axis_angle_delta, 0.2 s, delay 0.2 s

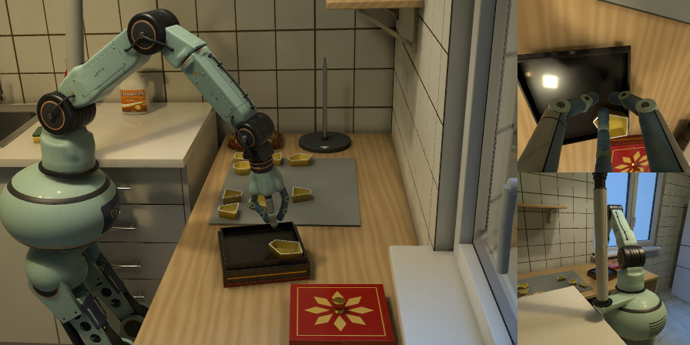R 554 -148 110, 14 10 -99, 92 -38 9, 18, tips 0 -17 147, 15 9 147, -15 8 147. Base. Camera 703 -1666 876, -11 92 -38, 99 10 -4

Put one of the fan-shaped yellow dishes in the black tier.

position: -1.5 14.0 0.1; rotation: -0.01 0.05 1.00 6.9; thumb: 0.0 0.0 0.0; index: 0.0 0.0 0.0; middle: 0.0 0.0 0.0
base: 0.0 0.0 0.0
